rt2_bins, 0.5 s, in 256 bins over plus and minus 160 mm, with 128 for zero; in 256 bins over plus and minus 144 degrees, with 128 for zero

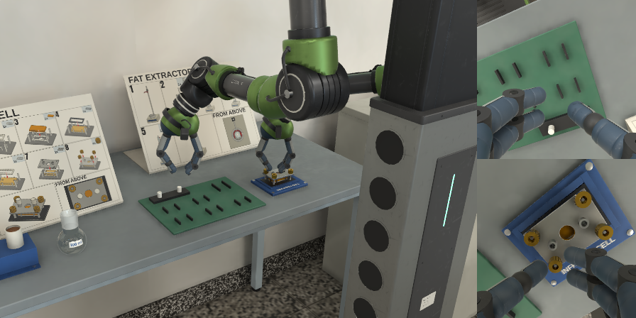R 368 -19 66, -1 -1 -100, -53 -85 1, 15, tips 0 -17 145, 12 15 147, -12 16 147. L 361 285 140, 0 0 -100, 45 89 1, 20, tips 0 19 145, 12 -18 147, -12 -18 147. Base. Camera -678 854 681, 75 -53 -40, -57 -82 2

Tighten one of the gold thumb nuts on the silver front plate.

0 134 129 128 128 128 181 223 128 128 128 128 128 128 128 128 128 128 128 128 128 128 128 216 128 128 128 128 128 128 128 128 128 128 128 128
